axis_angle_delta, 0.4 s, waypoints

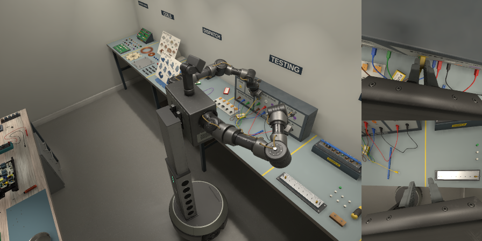R 436 -395 410, 38 20 -91, 34 -94 -6, 30. L 736 149 204, 44 6 -90, 13 -99 0, 11. Base. Camera -438 -1116 1499, 26 70 -66, 89 -44 -12

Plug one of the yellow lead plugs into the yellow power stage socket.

right position: -0.1 -0.1 0.0; rotation: 0.98 -0.20 -0.06 0.1
left position: 1.2 -0.1 0.1; rotation: 0.12 -0.94 -0.32 1.4; gripper: 0.0
base: 0.0 0.0 0.1
